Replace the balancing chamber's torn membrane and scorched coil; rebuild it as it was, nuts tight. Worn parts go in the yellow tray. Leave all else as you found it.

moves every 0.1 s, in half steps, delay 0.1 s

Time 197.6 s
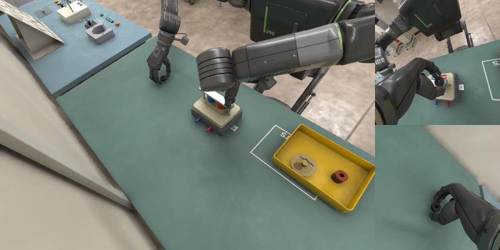C556 R458649416500600500427500431037t515521625i524573625m507572625r490540566l478539559e478591512 L522617349501600500475500403034t516478624i523428625m506429625r490460566l478461560e587558328

L504496502498392501500e595468480
L506498501498392501500e591474486
L504498499500398503500e580474494
L503498500501432504500
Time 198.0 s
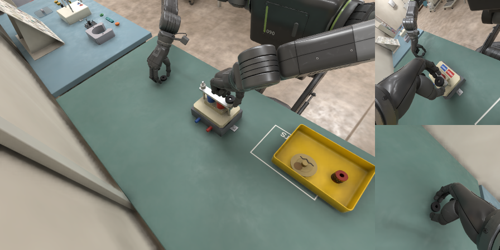C556 R458649416500600499427500431037t515521625i524573625m507572625r490540566l478539559e478591512 L522617349501600500551499414034t516478624i523428625m506429625r490460566l478461560e607552324

Le518494501
L501500502500496500500
hold
L503496500
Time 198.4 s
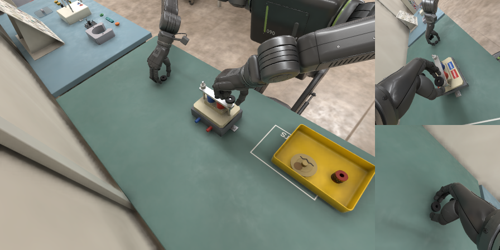C556 R458649416500600500427500431037t515521625i524573625m507572625r490540566l478539559e478591512 L522617349500600500575500433034t516478624i523428625m506429625r490460566l478461560e613549324

hold
hold
Lt499495500i500505500m500505500
hold
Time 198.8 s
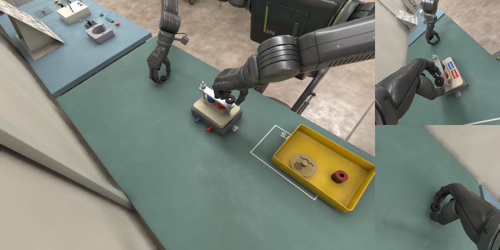C556 R458649416500600500427500431037t515521625i524573625m507572625r490540566l478539559e478591512 L522617349500600500574500433034t516478624i523428625m506429625r490460566l478461560e613549324

Li500505500m500505500
Lt500496500i500505500m500505500
Lt500501500i500505500m501500500
L503498500500502500500t500498500i500501500m500501500
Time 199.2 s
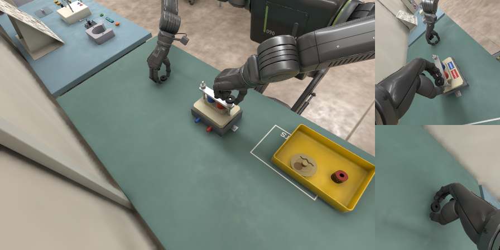C556 R458649416500600500427500431037t515521625i524573625m507572625r490540566l478539559e478591512 L522617349500600500574500433025t515474625i524434626m506434626r490460566l478461560e613549324

L504498499500514500500t501493498i500502499m500503498r500500499l501500499
L504500499500530500500t501489498i499503499m500505498r500500497l501500497
L503500500500562500500t501491498m500505498
L503498500500592500500t500491498i499505499m500506498r500500497l501500497
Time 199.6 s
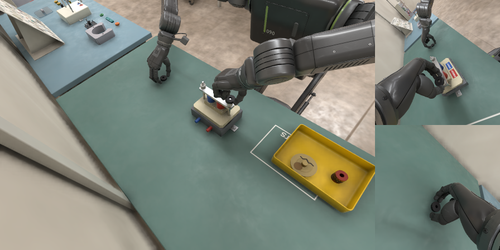C556 R458649416500600500427500431037t515521625i524573625m507572625r490540566l478539559e478591512 L522617349500600500563500422023t516472624i524434626m506433625r490460564l479461558e611552323

L503498500500604500500r500500497l501500498
L503498500500606500500t500490497i500506498l500500498
L503498500500608500500t500489497m500507498r500500497l500500498
L503500500500608500500t500487497i499507498l500500498e409522540
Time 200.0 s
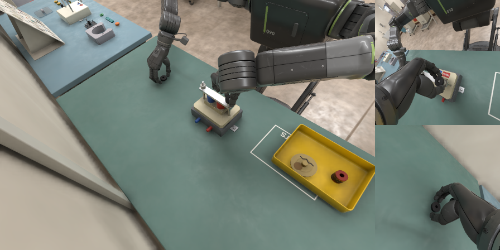C556 R458649416500600500427500431037t515521625i524573625m507572625r490540566l478539559e478591512 L522617349500600500491500400023t516472624i524435625m506434625r490460561l479461555e595562322

L503498500499608498500r500499497l500499498
L504498502497608500500i499506499l500499498
L504498502497608500500r500499498e440488556
L503500500499608498500e452452574
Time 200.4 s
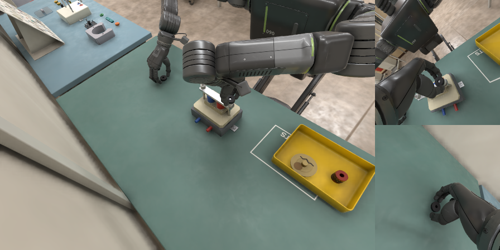C556 R458649416500600500427500431037t515521625i524573625m507572625r490540566l478539559e478591512 L522617349499600501417500444023t516473624i524435625m507435625r490459557l479460552e575565333

L503498500499610498500t499487496r500499499l500499499e469438576
L506498501497610500500e486452553
L504500499498608501500
L504498499500608500500r499499499e513470513
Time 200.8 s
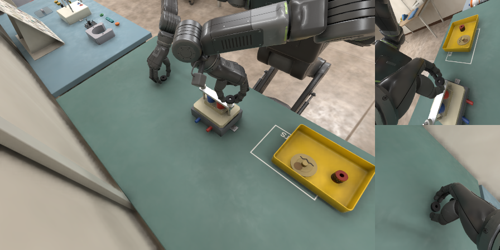C556 R458649416500600500427500431037t515521625i524573625m507572625r490540566l478539559e478591512 L522617349500600500400500510023t516473624i524435625m507435625r490459557l478459551e571557343

L504498499498608501500
L504498499498610501500
L504498499498608501500
L504498499498610501500e551476474
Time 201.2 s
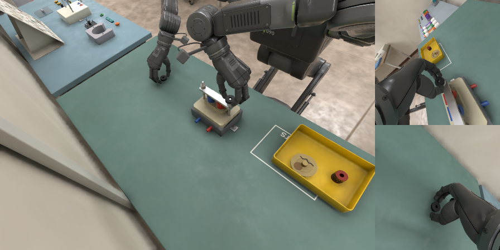C556 R458649416500600500427500431037t515521625i524573625m507572625r490540566l478539559e478591512 L522617349501600501437500578023t516473624i524435625m507435625r490458556l478459551e576551343

L504498499498608501500
L506498501500608503500
L504498499501608502500e578502447
L504498499501610502500
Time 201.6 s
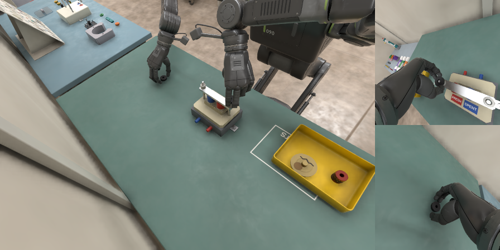C556 R458649416500600499427500431037t515521625i524573625m507572625r490540566l478539559e478591512 L522617349501600500511500599023t516473624i524435626m507435625r490458556l478459551e588548335

L506498501500608503500
L506498501500610503500e589538441
L506500501501608502500
L506498501501602502500
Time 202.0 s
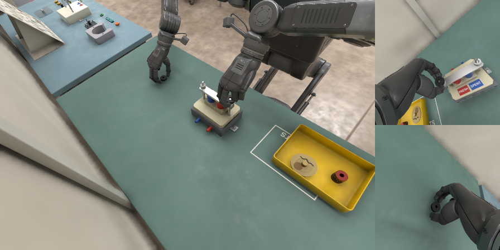C556 R458649416500600499427500431037t515521625i524573625m507572625r490540566l478539559e478591512 L522617349501600500578500562023t516473624i524435626m507435625r490458556l478459551e605553323

L504498499500566503500
L504498499500526503500
hold
hold
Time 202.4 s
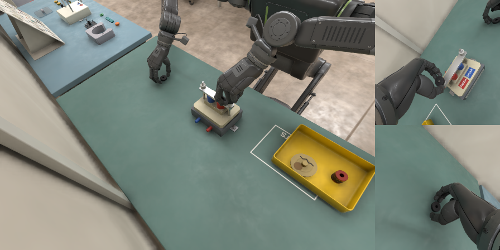C556 R458649416500600500427500431037t515521625i524573625m507572625r490540566l478539559e478591512 L522617349500600499596500528023t516473624i524435626m507434625r490458556l478459551e615561317

Lt498490498i499505499m500505499r500499500
L504498499500498500500t499496499i500502499m500502499
L503498500500488500500t500501500i500499500m500499500r500501500
L503498500500470500500t500501500i500499500r500501500
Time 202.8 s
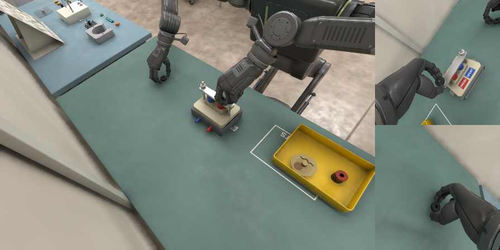C556 R458649416500600500427500431037t515521625i524573625m507572625r490540566l478539559e478591512 L522617349500600499596500529024t516473624i524434626m507434626r490457556l478459551e615561317

L503498500500438500500t500502500i500498500m500498500e459462528
L504498502500408500500t500502500i500498500m500498500
L503498503500396500500t500504500i500496500m500496500e420448557
L501498502500394500500t500502500
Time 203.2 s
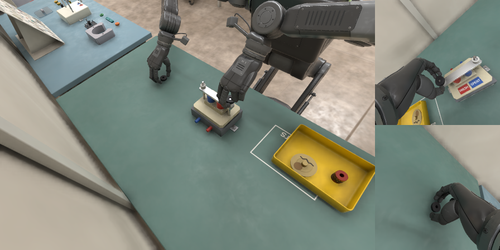C556 R458649416500600500427500431037t515521625i524573625m507572625r490540566l478539559e478591512 L523617349500600500569500573029t516475624i524432626m507432626r490458556l478459551e607554322

L502498499500392500500i499497500r500501502l500501501
L503498500500390500500r500501504l500501503e415484560
L503498500500392500500l501503504
L503498500500394500500r500500506l501501505
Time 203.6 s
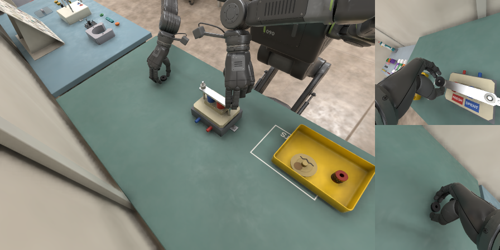C556 R458649416500600500427500431037t515521625i524573625m507572625r490540566l478539559e478591512 L522617349500600500487500599033t516477624i524428626m507429626r490459560l478460554e586548337

L503500500500392500500t500501500e437512543
L503500500499394498500i500501500r500500504l500499503
L503498500500392500500l500500502
L503498500500392500500r500500502
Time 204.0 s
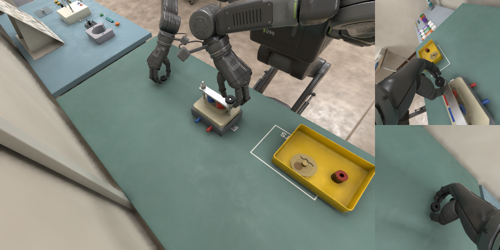C556 R458649416500600500427500431037t515521625i524573625m507572625r490540566l478539559e478591512 L522617349500600500427500568034t515478624i523429626m507429626r490460564l478460558e577550343

L503498497500394500500
L504500499500392500500l501500501e486524496
L503500500500394500500
L503498500500394500500
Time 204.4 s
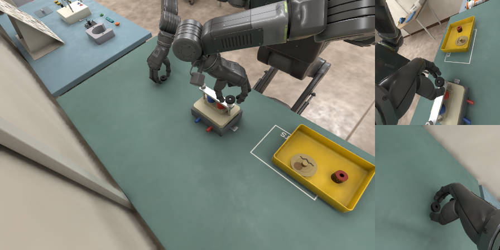C556 R458649416500600500427500431037t515521625i524573625m507572625r490540566l478539559e478591512 L522617349500600500400500495034t515478624i523429626m507429626r490459566l479461559e571556343

L504498499500394500500
L504498499498394501500
L504498499498392501500e560510441
L503496500501392502500
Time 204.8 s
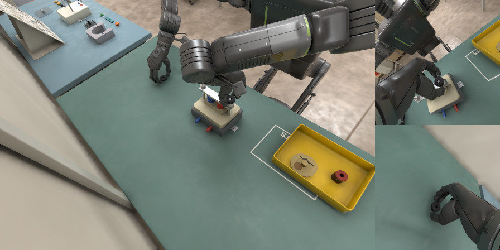C556 R458649416500600500427500431037t515521625i524573625m507572625r490540566l478539559e478591512 L522617349500600499433500426034t515478624i523429626m507429626r490459566l479461560e576558337

L504498499501394502500
L503496500500394503500
L504496502500392503500
L504498502501392502500e595470480
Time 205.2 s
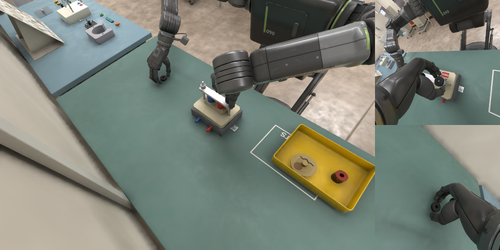C556 R458649416500600500427500431037t515521625i524573625m507572625r490540566l478539559e478591512 L522617349500600500516500401034t515478624i523429626m507429626r490459566l479461560e598554325

L504500502500392500500e588474488
L503498500498400501500e579478493
L503496500500438503500
L504496502500476503500
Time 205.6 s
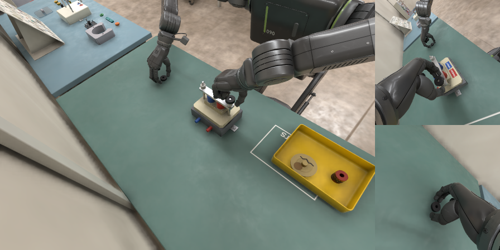C556 R458649416500600500427500431037t515521625i524573625m507572625r490540566l478539559e478591512 L522617349500600500571500430034t515478624i523429626m507429626r490459566l479461560e611550324

L503500500
hold
hold
hold
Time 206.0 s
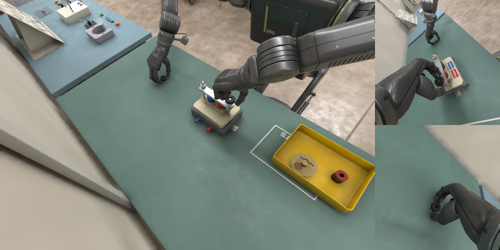C556 R458649416500600500427500431037t515521625i524573625m507572625r490540566l478539559e478591512 L522617349500600500575500433034t515478624i523429626m507429626r490459566l479461560e613549324

Lt500496501i500506500m500506500
Lt500496501
Lt500495500i500507500m500506500
L503498500t499493499i500502499m500500499
hold
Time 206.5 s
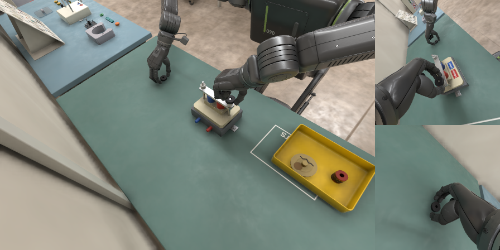C556 R458649416500600500427500431037t515521625i524573625m507572625r490540566l478539559e478591512 L522617349500600500574500433025t515474625i524434626m507433626r490459566l479461560e613549324

L504498499500502500500t500495499i500504499m499504499
L503498500500514500500t501491498i499507499m499508498r500500497l500500498
L503498500500530500500i499508499
L503498500500562500500i499507498r500500497l501500497
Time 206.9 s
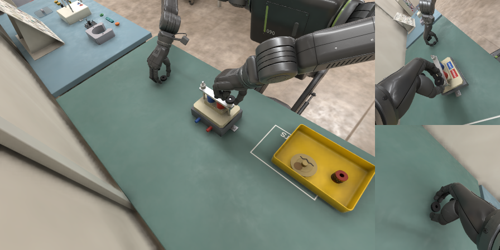C556 R458649416500600500427500431037t515521625i524573625m507572625r490540566l478539559e478591512 L522617349500600500570500428023t516473625i524435626m506434626r490459565l479461558e612550324

L502498499500592500500r500500497
L502498499500606500500t500491497l501499498
L503498500500606500500t500490497r500500497l500500498
L503498500500608500500t499489497i499507498l500500498
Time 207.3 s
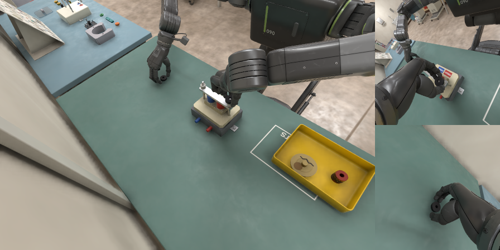C556 R458649416500600500427500431037t515521625i524573625m507572625r490540566l478539559e478591512 L522617349500600500501500400023t516473624i524435625m506434625r490460561l479460555e595562322

L503498500500608500500t499487497i499508498m500506498r500500497l500500498
L503498500500608500500m500507498l500499498
L503498500499608498500r500499497l500499498e423508551
L503498500499608498500t500486496l500499498e435486560
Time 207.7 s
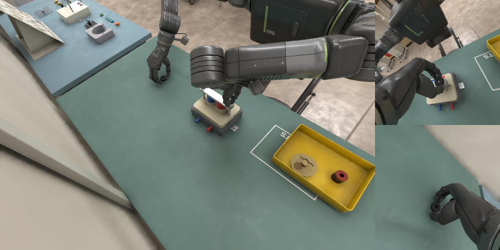C556 R458649416500600500427500431037t515521625i524573625m507572625r490540566l478539559e478591512 L522617349499600501437500422022t516473624i524436625m506435626r490460558l479460553e582566327

L503498500497608500500e449450574
L503498500497608500500e468438575
L504498502497608500500r499499499l500499499e483452555
L503498500498608501500
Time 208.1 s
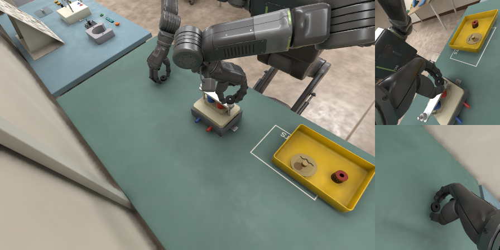C556 R458649416500600500427500431037t515521625i524573625m507572625r490540566l478539559e478591512 L522617349500600501401500490022t516473624i524436625m506435626r490459557l478459551e572559341

L503498500498608501500
L504498499498610501500e524466504
L503498500498610501500t498486497m500506498r500499500
L504498502498610501500
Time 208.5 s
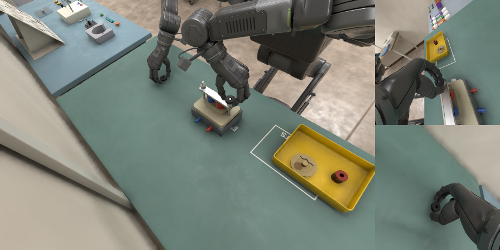C556 R458649416500600500427500431037t515521625i524573625m507572625r490540566l478539559e478591512 L522617349500600501423500563022t517473624i524436626m506435626r490458556l478458551e574552344

L506498501498610501500
L504498499500608500500
L503498500500608500500e566492457
L506498501500608503500
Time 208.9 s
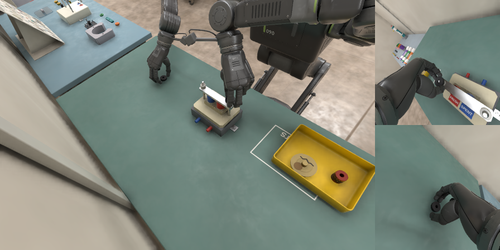C556 R458649416500600500427500431037t515521625i524573625m507572625r490540566l478539559e478591512 L522617349501600500500500600022t516473625i524436626m506435626r490457556l478458551e587548335

L506498501500610503500
L506498501501608502500e586526441
L506498501501610502500
L506498501501608502500
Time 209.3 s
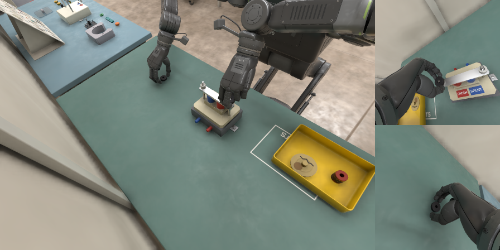C556 R458649416500600499427500431037t515521625i524573625m507572625r490540566l478539559e478591512 L522617349501600500564499577022t516473625i524436626m506435626r490457556l478458551e601551326

L506498501500602503500
L504498499500566503500
L504498499500528503500
hold
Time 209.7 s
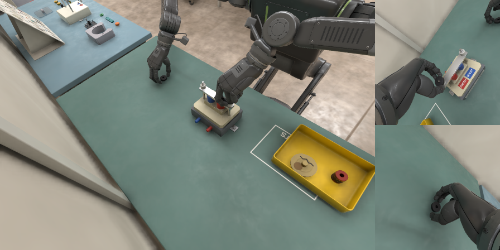C556 R458649416500600500427500431037t515521625i524573625m507572625r490540566l478539559e478591512 L522617349500600499596500528022t516473625i524436626m506435626r490457556l478458551e614561317

hold
Lt499489497i499506498m500505498
L504498499501496502500t499496499i499502499m500502499
L504498499501486502500t500501500i500499500m500499500e498486507
L504498499500470500500t500501500i500499500m500499500
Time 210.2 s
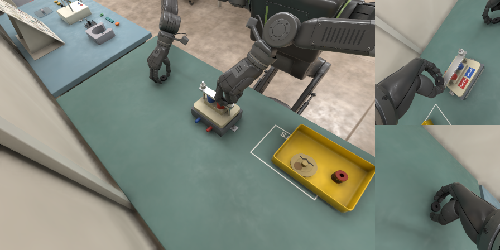C556 R458649416500600500427500431037t515521625i524573625m507572625r490540566l478539559e478591512 L522617349500600500596500528023t516473625i524435625m506434626r490457556l478458551e615562316

L504498502500438500500t500502500i500498500m500498500
L503498503500408500500t500502500i500498500m500497500e433450544
L501498502500394500500t500505500i500495500m500495500r500500501l500500501
L503498500500392500500t500504500i499495500r500500503l500502504e414458562
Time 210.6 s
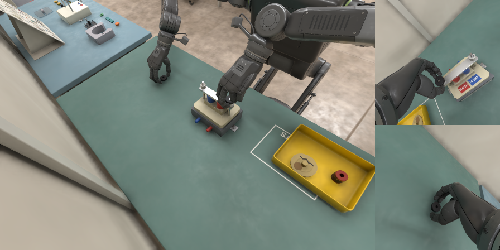C556 R458649416500600500427500431037t515521625i524573625m507572625r490540566l478539559e478591512 L522617349500600500576500565028t516475625i525432626m506432626r490457556l478458551e607555322

L503498500500392500500t499502500i499497500r500501503l500501503
L503498500500392500500r500502506l501501504
L503498500500392500500i500501500r500501504e423494557
L503498500499392498500r500500504l501502504
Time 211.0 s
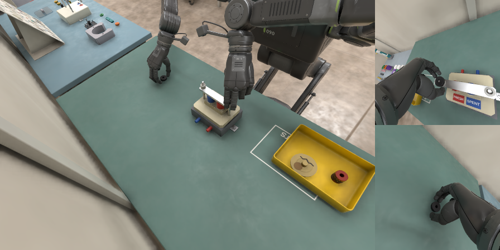C556 R458649416500600500427500431037t515521625i524573625m507572625r490540566l478539559e478591512 L522617349500600500507500600035t515478625i524428626m506428626r490459560l478459554e589549334

L503498500499392498500r500500502
L503500500500394500500r500500502l501501503
L504498499500394500500r500500502e456524522
L504498499500392500500r500500502
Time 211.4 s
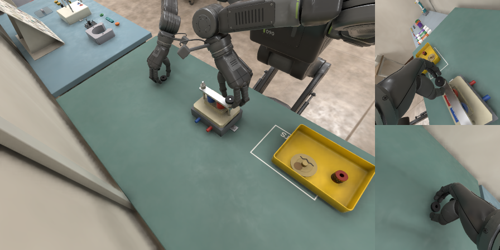C556 R458649416500600500427500431037t515521625i524573625m507572625r490540566l478539559e478591512 L522617349500600500434500575035t515478625i524429626m506428626r490459564l479461558e576551342

L503498500498392501500r500501501l500500501
L503500500498392501500e482524497
L502498499500394500500
L504498499501394502500
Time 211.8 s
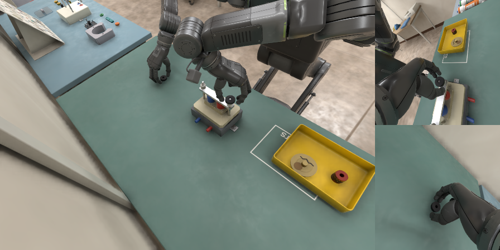C556 R458649416500600500427500431037t515521625i524573625m507572625r490540566l478539559e478591512 L522617349500600500400500505035t515478625i524429626m506428626r490460566l479461560e571556343

L504500499501392502500
L504498499500392500500
L504498499500392500500e558514441
L503496500500394500500
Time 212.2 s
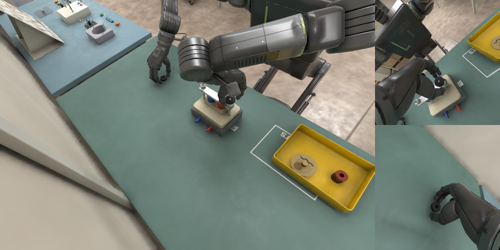C556 R458649416500600500427500431037t515521625i524573625m507572625r490540566l478539559e478591512 L522617349500600500426500433035t515478625i524429626m506428626r490460566l479461560e576558336

L503498500501392502500
L503496500500392503500
L504496502498390501500
L506498501498392501500e595470480
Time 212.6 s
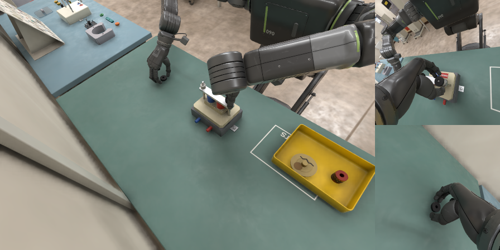C556 R458649416500600500427500431037t515521625i524573625m507572625r490540566l478539559e478591512 L522617349500600500496500400035t515478625i524429626m506428626r490460566l479461560e593557326

L506498501500392503500e592472487
L503498500500400503500e577466503
L501496502500438503500
hold
